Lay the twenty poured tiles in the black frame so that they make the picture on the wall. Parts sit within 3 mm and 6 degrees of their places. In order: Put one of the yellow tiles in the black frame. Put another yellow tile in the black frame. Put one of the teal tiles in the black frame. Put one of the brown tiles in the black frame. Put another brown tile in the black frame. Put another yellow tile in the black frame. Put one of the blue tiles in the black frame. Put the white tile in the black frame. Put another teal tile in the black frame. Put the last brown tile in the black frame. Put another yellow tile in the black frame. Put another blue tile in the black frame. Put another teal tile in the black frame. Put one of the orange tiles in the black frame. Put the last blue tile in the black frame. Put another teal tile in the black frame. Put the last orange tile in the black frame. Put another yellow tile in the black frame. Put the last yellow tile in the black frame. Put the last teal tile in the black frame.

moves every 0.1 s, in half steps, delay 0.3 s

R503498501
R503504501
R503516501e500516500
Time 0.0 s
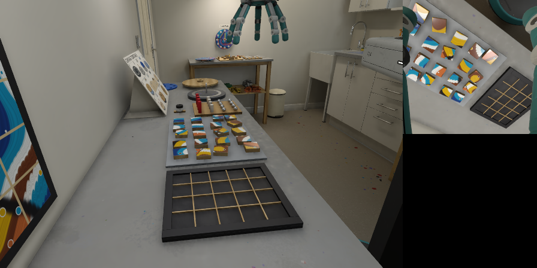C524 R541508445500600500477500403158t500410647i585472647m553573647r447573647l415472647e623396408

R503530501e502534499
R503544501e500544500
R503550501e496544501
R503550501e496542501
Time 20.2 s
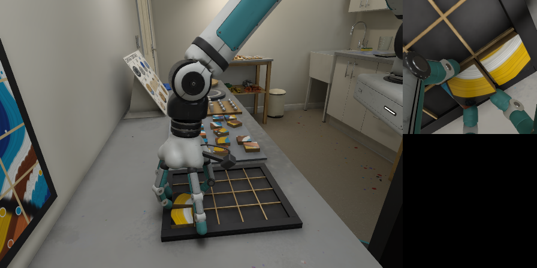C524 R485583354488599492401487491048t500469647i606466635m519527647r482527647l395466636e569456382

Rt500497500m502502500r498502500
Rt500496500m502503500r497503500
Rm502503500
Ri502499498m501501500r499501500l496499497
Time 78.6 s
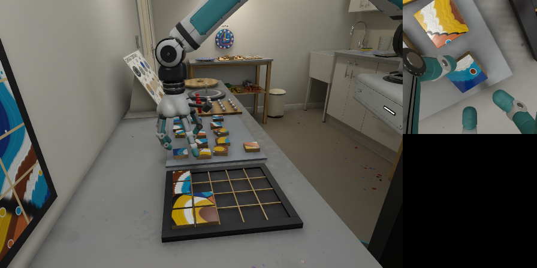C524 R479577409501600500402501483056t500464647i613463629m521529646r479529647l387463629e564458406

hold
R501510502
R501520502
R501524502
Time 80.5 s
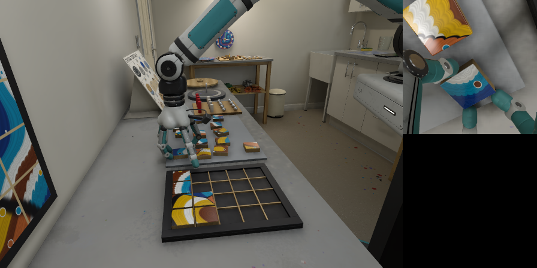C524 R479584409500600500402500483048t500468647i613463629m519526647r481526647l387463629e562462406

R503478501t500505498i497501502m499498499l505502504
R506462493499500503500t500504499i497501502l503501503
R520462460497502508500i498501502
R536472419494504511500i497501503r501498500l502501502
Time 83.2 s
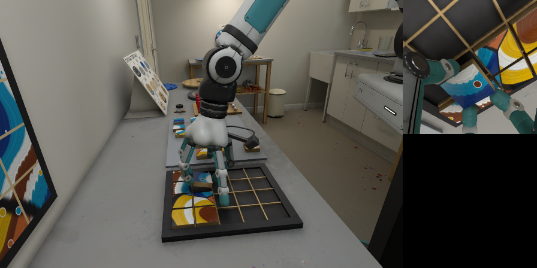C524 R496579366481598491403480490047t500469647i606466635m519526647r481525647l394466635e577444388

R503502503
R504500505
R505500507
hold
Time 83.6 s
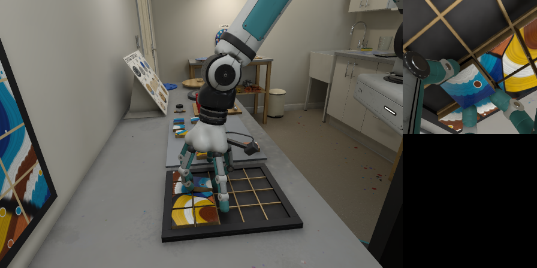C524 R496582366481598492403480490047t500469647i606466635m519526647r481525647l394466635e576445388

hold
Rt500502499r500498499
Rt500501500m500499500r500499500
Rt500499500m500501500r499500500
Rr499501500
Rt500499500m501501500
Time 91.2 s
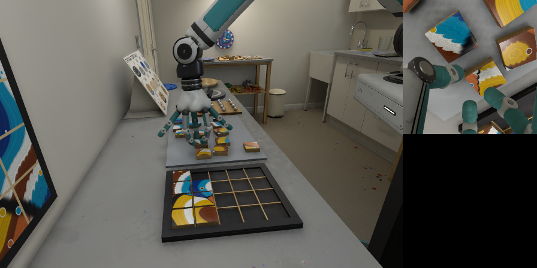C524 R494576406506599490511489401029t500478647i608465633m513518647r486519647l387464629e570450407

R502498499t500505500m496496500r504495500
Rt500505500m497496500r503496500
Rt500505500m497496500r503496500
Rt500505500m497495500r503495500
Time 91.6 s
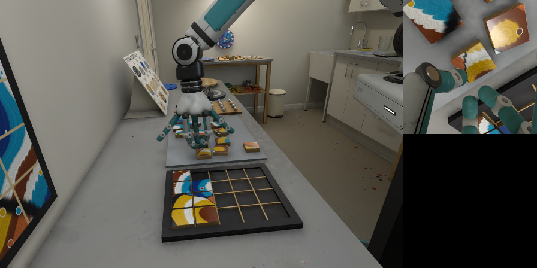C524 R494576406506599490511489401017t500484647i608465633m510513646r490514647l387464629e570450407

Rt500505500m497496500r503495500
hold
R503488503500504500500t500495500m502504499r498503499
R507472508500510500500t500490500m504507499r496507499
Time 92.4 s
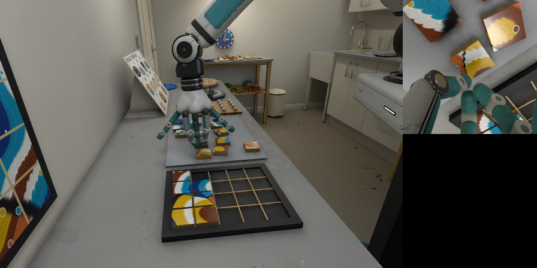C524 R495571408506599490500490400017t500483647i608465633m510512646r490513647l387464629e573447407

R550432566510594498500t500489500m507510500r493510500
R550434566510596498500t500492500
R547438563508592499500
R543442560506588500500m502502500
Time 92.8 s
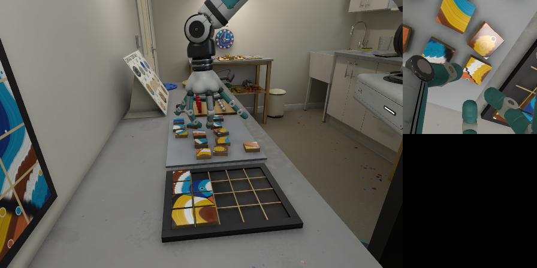C524 R504558420502600494441497419045t500469647i609465633m518525647r482524646l387464629e586437410

R538452552506574500500
R531464539504558500500
R521480526502538499500
R512494514502520499500
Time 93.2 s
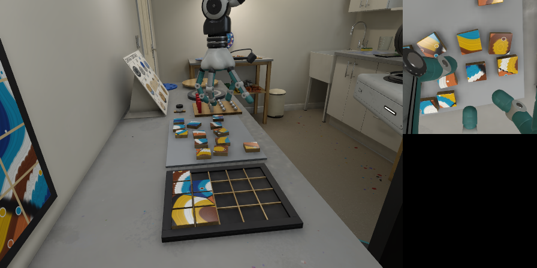C524 R513547432500600498407499464055t500464647i609465633m521529646r479529647l387464629e598430412

R505500507502508499500
R503500503
hold
hold
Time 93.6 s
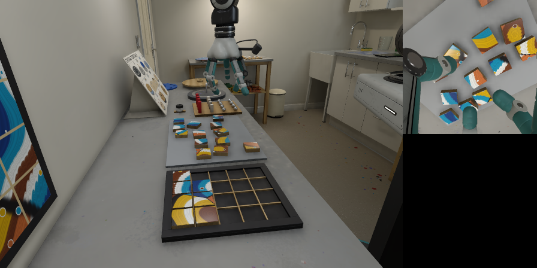C524 R516544437500600500401500489055t500464647i609465633m521529646r479529647l387464629e600428413

hold
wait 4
R488508509500502500500
R473518517
R450532531500504500500
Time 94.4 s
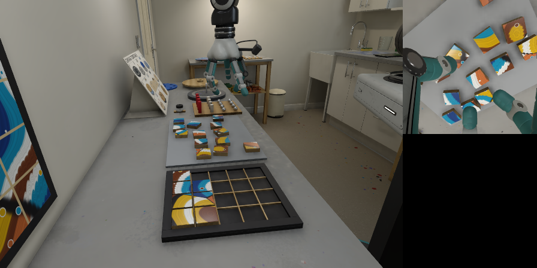C524 R516544437500600500401500489055t500464647i609465633m521529646r479529647l387464629e600428413

R432544540
R417554546499506503500
R410560549499506503500
R409562552501506502500
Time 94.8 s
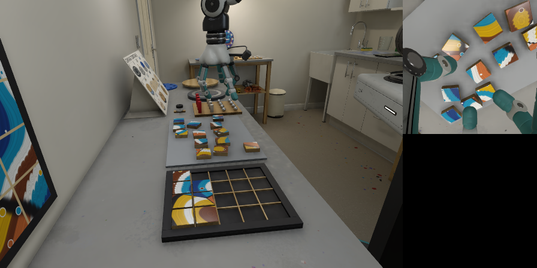C524 R504552443501600500400501491055t500464647i609465633m521529646r479529647l387464629e589435417

R410562551501506502500
R417560546
R426558542501504502500
R447552530
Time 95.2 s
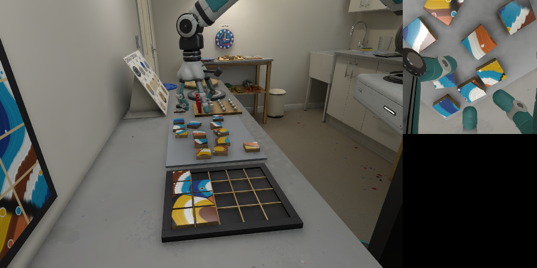C524 R486564453501600500400501495055t500464647i609465633m521529646r479529647l387464629e571453424

R468544517501502502500
R486530508
R497518503
R503508501
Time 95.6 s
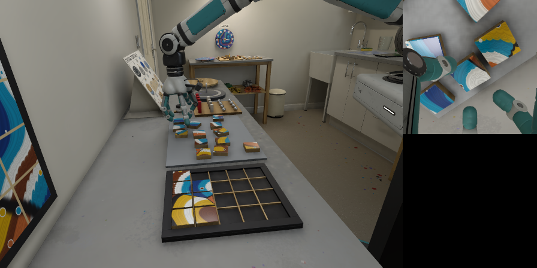C524 R474575459501600500400501498055t500464647i609465633m521529646r479529647l387464629e562470429

hold
hold
hold
R502506499
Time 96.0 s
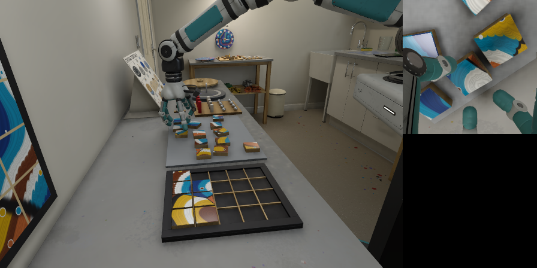C524 R473578460500600500400500498055t500464647i609465633m521529646r479529647l387464629e561472429

R502516499
R502522499
R503520501
R503514501
R503508501
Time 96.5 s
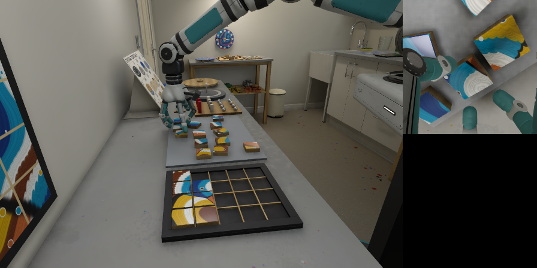C524 R473581460500600500400500498055t500464647i609465633m521529646r479529647l387464629e560473429

hold
R502500499
hold
hold
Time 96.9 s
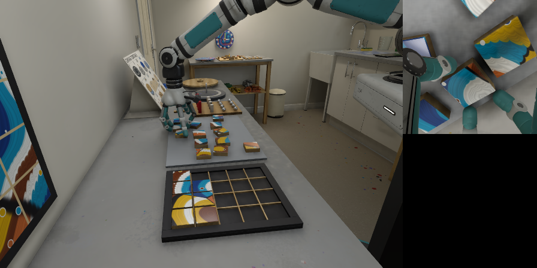C524 R473584460500600500400500498055t500464647i609465633m521529646r479529647l387464629e560475430

Rt500502500m499499500r501499500
Rt500506500m497496500r503496500
hold
Rt500505500m497496500r503496500
Rt500501500m500499500r500499500
Rt500503498i503499497m499499499r501498499l501500501
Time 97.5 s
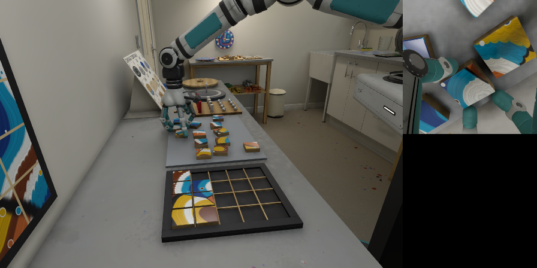C524 R473584460500600500400500498049t500468647i609465633m519527647r481526647l387464629e559475429

R503496501i502499498l502501502
R503480501i501499499l503501503
R504464494
R517464461499498503500
R533476422498498505500
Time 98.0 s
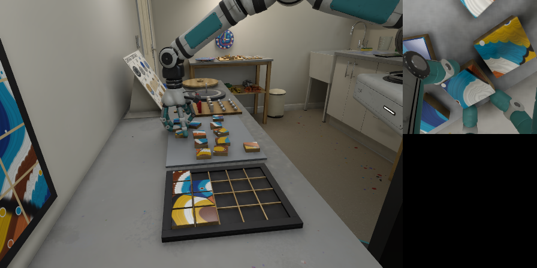C524 R473581460500600500400500498048t500469646i608465634m519526646r481526647l389464631e560474429

R544484394499498507500
R548490384497498508500t500502500m500498500l501500501
R549494381497498508500
R549494381496496506500
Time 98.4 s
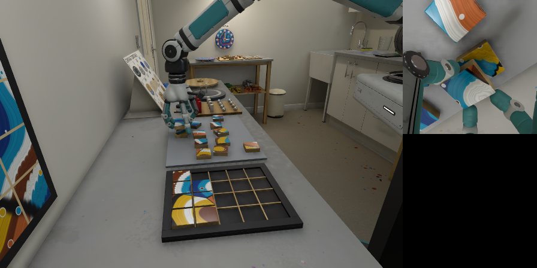C524 R479577445497600499400497496048t500469646i608465633m518527646r481526647l390465632e565461422

R549494381496496506500i500500499
R549496381494498507500
R549496381495498509500
R548496384497498508500
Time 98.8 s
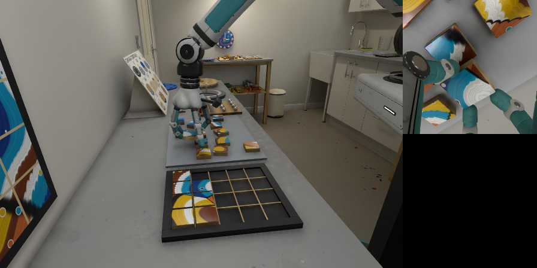C524 R489576420491600497401491494048t500469647i608465634m519526647r481526647l391465633e572448411

R548496382497496508500
R548498382496496506500
R546498389496498506500
R544498400496498506500
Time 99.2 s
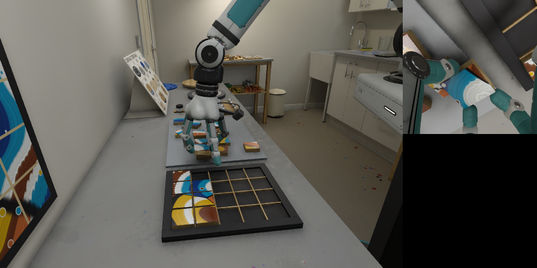C524 R498576394485599495401485493048t500469647i604466637m519526647r481526647l391465633e579441400

R535500419496498506500
R526502440497498503500
R515506468
R508508488
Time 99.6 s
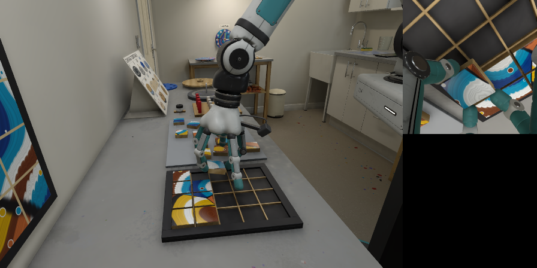C524 R507576370480598492402480492048t500469647i604466637m519526647r481526647l391465633e584438391

R502506499498500501500
hold
hold
R503498503
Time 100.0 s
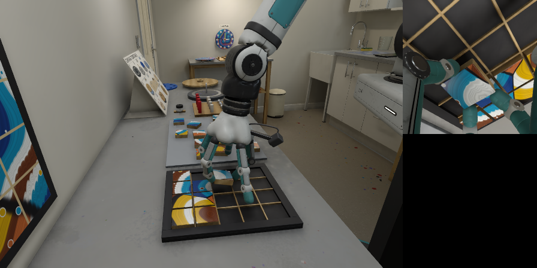C524 R508578367480598492403479491048t500469647i604466637m519526647r481526647l391465633e584438389

R503500503
R503506501
R503514501498498501500
R501516502
R501512502
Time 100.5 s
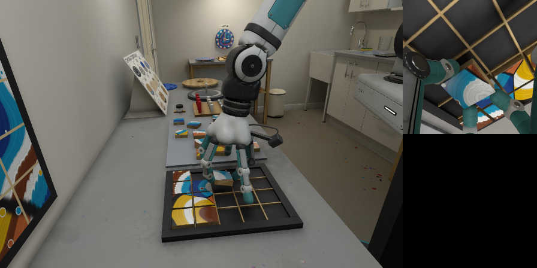C524 R508579367480598491403479491048t500469647i604466637m519526647r481526647l391465633e584439389

R503506501
hold
R504500505
R505500507
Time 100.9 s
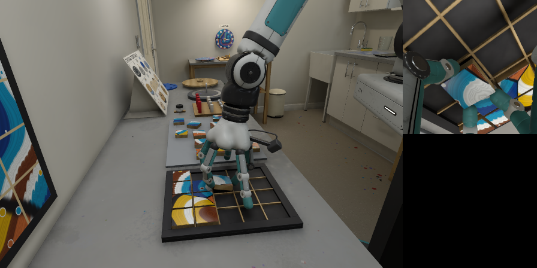C524 R508582367480597490403479491048t500469647i604466637m519526647r481526647l391465633e582440389

Rt500503499m500498499r499498500
hold
hold
Rt500501500i502499498m500499500r500499500
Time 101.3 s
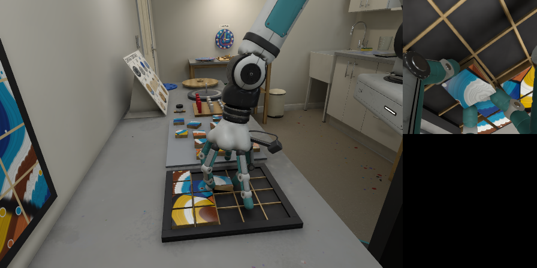C524 R509582368480597490403479491048t500469647i604466637m519526647r482526647l391465633e582440389

Rt500499500i501500500m500500501r501500500
Rr500500499
Rt500499500m500501500r499501500
Rt500499500m501501499
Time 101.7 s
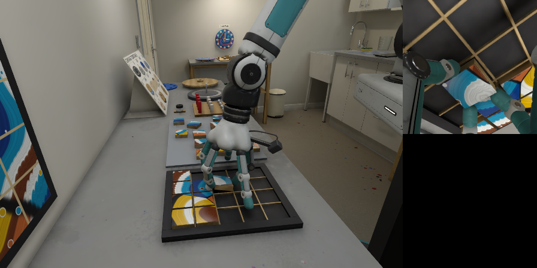C524 R509582368480597490403479491049t500468647i604466637m520527647r482527647l391465633e582440389

Rt500498500i499500501r498501500
Rt500496500i498500502m502502500r498502500
Rt500497500i498500501
Ri501500500
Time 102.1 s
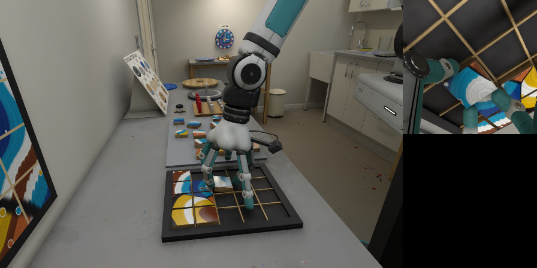C524 R509582368480597490403479491052t500467647i604466637m520528647r480528647l391465633e582440389

Rt500499500i506499496l498499498
R501488504i508498494l497499497
R502470506i506498494l497499497
R497460529499506498500i505498495l497499497
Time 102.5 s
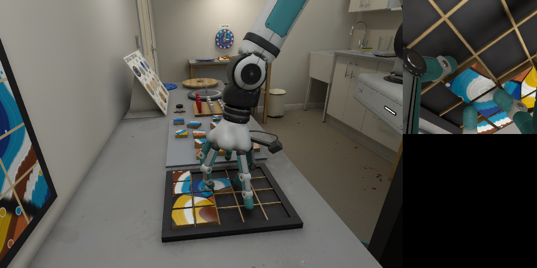C524 R509582368480597490403479491056t500464647i605466636m521529647r479529647l391464633e582440389

R487466570500512496500i504499496l496499496
R478476606501516491500i503499498
R474482623501518491500
R474488629501520491500i504499496
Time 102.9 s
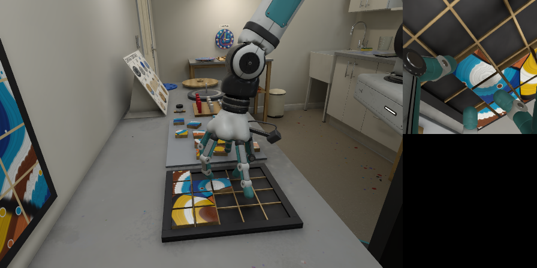C524 R508576375481598491402481495057t500464647i608465633m521529647r479530647l390464632e585437393

R473490631501520491500i503499497
R473492631501520491500
R474494629503522492500
R474494629503522492500
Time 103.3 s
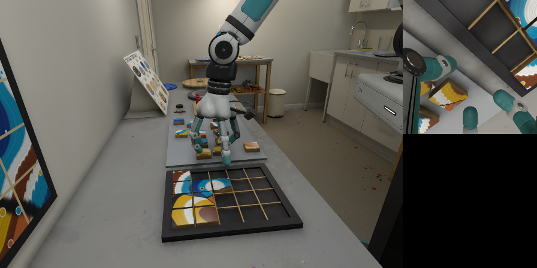C524 R502573402487599493401488509057t500464647i612464630m521529647r479530647l390464632e582439404

R474496629503520492500
R473498631503520492500
R472498630503520492500
R475500626503520492500
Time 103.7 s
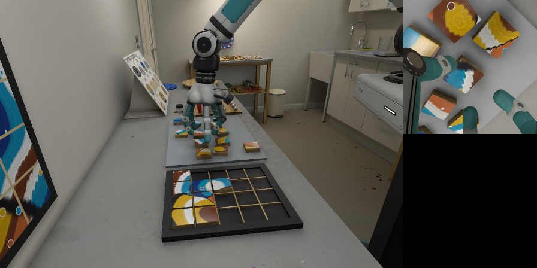C524 R496573430492600496403494524057t500464647i613463629m521529647r479530647l390464632e577444415

R477504619504520494500
R480510601505516496500
R487516574503512497500
R494520543503508497500
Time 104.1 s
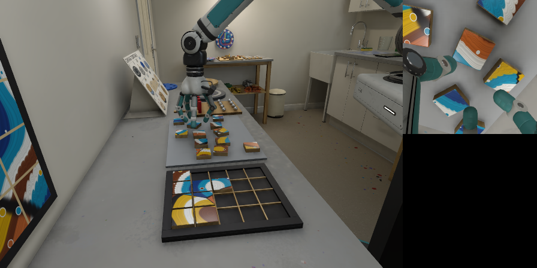C524 R490573459498600499408499539057t500464647i613463629m521529647r479530647l390464632e571454427

R499518518
R501512502
R502504499
hold
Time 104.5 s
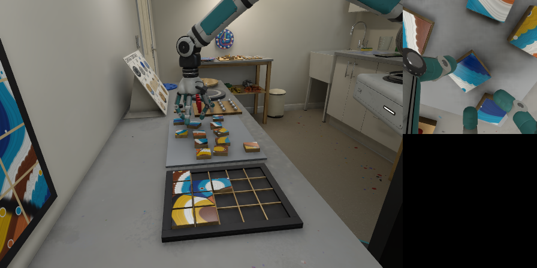C524 R488578467501600500410501543057t500464647i613463629m521529647r479530647l390464632e568461432

hold
R500508500501498502500
R500518500
R502522499500498500500
R502520499
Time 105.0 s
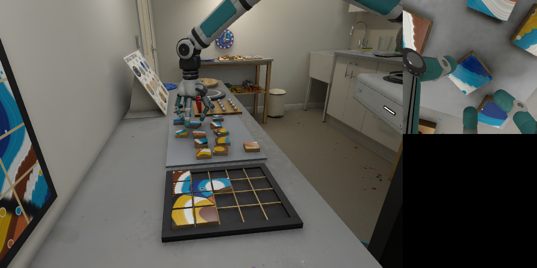C524 R488579467500600500410500543057t500464647i613463629m521529647r479530647l390464632e568462432

R502516499
R502510499
hold
hold
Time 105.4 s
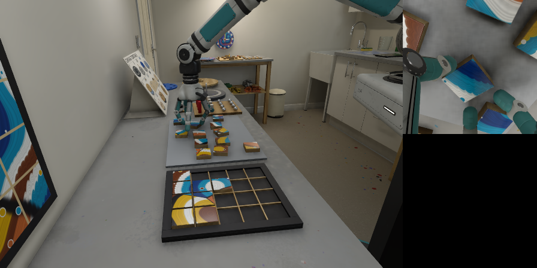C524 R488583467500600500409500542057t500464647i613463629m521529647r479530647l390464632e566465433

hold
Rt500504500m497497500r502496500l497499497
Rt500506500m497495500r503495500
Rt500506500m497495500
Rt500506500m497495500r503495500
Rt500502499m499498499r501498499
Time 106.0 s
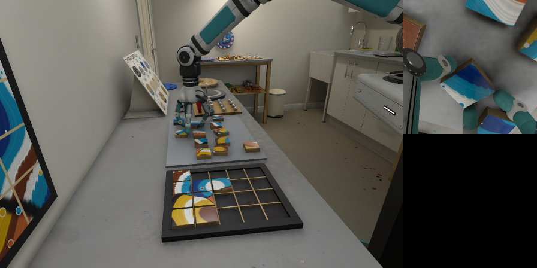C524 R488584467500600500409500542053t500466647i613463629m520528647r480528647l390464632e566465433

Rt500503498i497501502m498498498l499500499
R503488501i496501504r501498498
R502470499i495502504m499498499r501498499l501500500
R505462474499496503500i496501504
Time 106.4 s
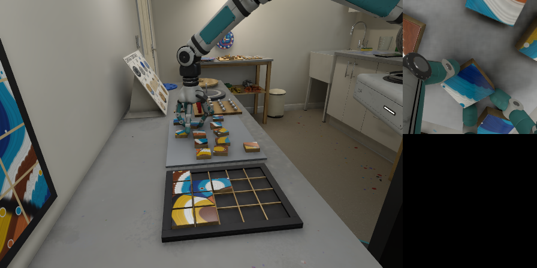C524 R488584467500600500409500542047t500468648i613463629m519526647r482526647l390464632e566465433

R509470430500488504500
R513482392503480507500
R513488372504478509500i500500499l497499497
R514492367504478509500
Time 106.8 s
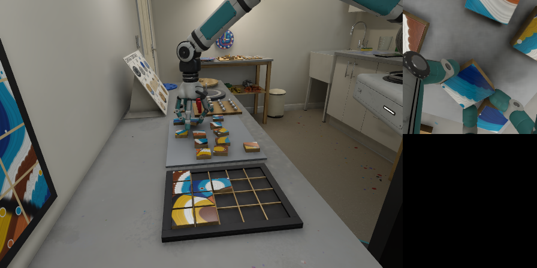C524 R488579464499600500408499540047t500469647i608465634m518526646r482526647l394466635e569459429

R516494367501478508500
R516496367501478508500
R515496369503476507500
R515496369506476509500
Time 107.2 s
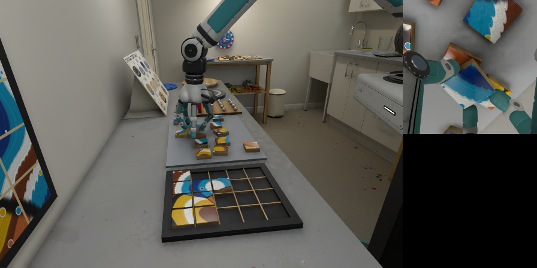C524 R490577436492600503403492525047t500469647i605466636m518526647r482526647l396466637e573449416

R516496367504478509500
R515496371504478509500
R514498378505480507500
R512498394502482506500
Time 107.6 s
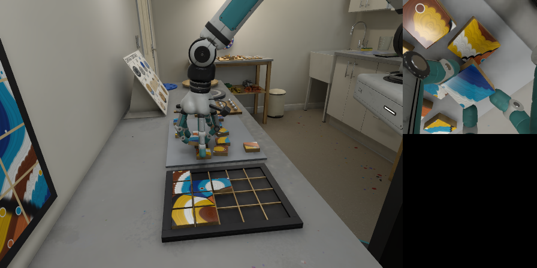C524 R493576408486599504401485508047t500469647i604466637m518526647r482526647l396466637e577443402

R510500418502486506500
R507504448501490504500
R505508474
R501508493m501497499
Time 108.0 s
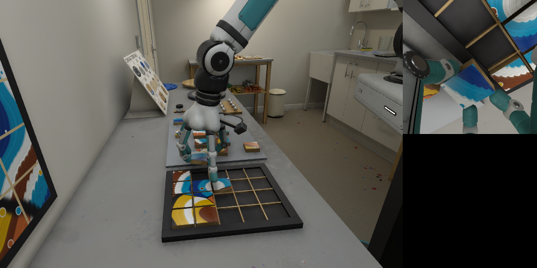C524 R495576381479598505402480492047t500469647i604466637m518526647r482526647l396466637e579442392

R503504501
hold
hold
Rm499499500r500497499
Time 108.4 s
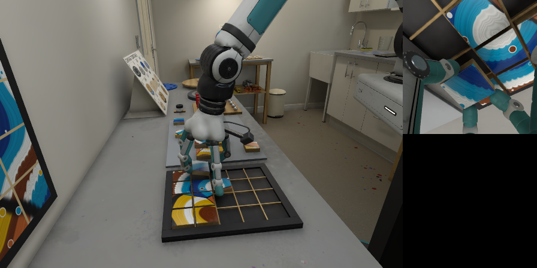C524 R495578378479598505403479490047t500469647i604466637m519525646r482526647l396466637e578443390

hold
R501498502501500502500
R501506502503502503500
R503514501504504505500
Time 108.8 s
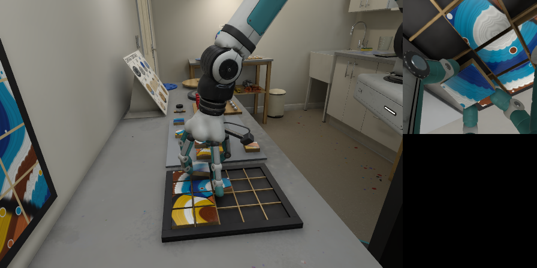C524 R495578378479598505403479490047t500468647i604466637m519526647r482525646l396466637e578443390

R503516501
R503512501
R501508502
R503502501
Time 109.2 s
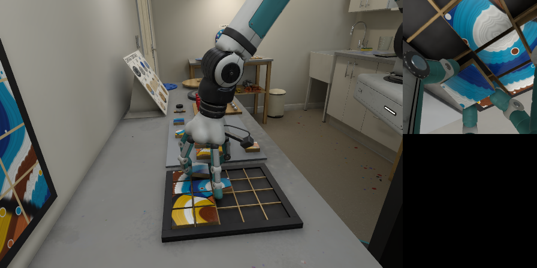C524 R495581378477597507403477491047t500468647i604466637m519526647r482525646l396466637e577444389

R504498500
R507498497
hold
hold
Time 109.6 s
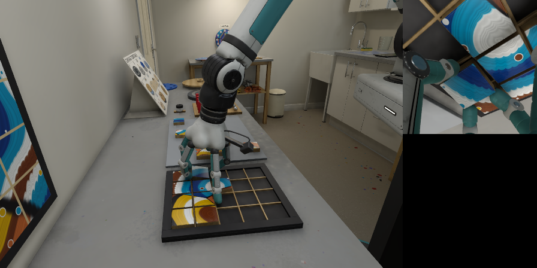C524 R495582378477597507403477491047t500469647i604466637m519526647r482525646l396466637e576445389

hold
Rt500502500i503499498m500499500r500499500l498499498
Rt500499500i501500500m499500500r500499500l499500500
Rm500501500r500501500
Rm501501500r499501500
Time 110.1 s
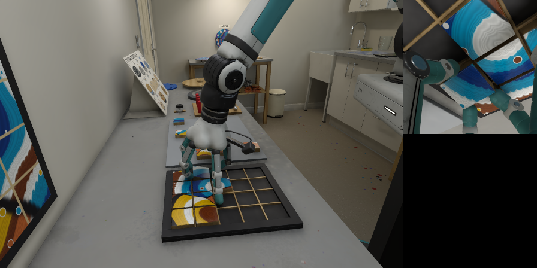C524 R496582378477597507403477491047t500468647i604466637m519526647r481526646l396466637e577445388

Rt500499500
Rt500498500m502501500r499501500l501500501
Rt500497500m502502500r498502500l502500502
Rl502500501
